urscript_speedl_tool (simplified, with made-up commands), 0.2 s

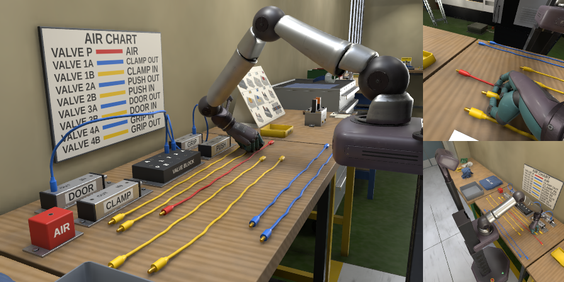R 142 367 1332, 23 87 43, 89 0 -46, 1, tips 18 35 106, 20 59 108, 7 43 67, -9 40 60, -21 39 54. Base. Camera 366, 0 24 97, 100 2 0

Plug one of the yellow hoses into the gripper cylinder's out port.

speedl(in_tool([0.042, -0.021, -0.110, 0.04, -0.05, 0.10]), a=5)
rq_move(255)
set_thumb([-0.001, 0.007, -0.002])
set_index([0.001, -0.005, -0.001])
set_middle([0.000, 0.000, -0.007])
set_ring([0.000, 0.000, 0.000])
set_little([0.000, 0.000, -0.005])
set_base([0.000, 0.000, 0.00])
